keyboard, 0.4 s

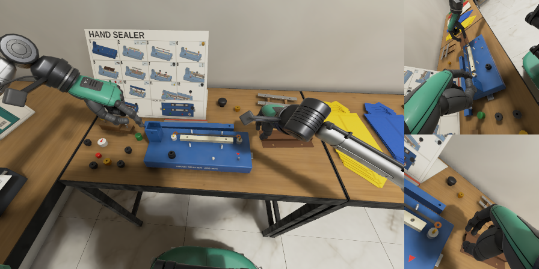R 182 418 337, 0 100 9, 8 -9 99, 18, tips 15 30 124, 24 63 125, 6 63 125, -10 40 66, -21 39 60. L -234 348 314, 0 100 0, -99 0 -12, 0, tips 33 -78 94, 29 -110 121, 5 -40 64, -10 -38 59, -22 -37 55. Base. Head 4 43. Camera 495, -1 79 62, 100 1 0

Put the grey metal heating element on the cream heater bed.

R> x1 L> d31 r7 w29 e13 j2 ring 0 0 -1
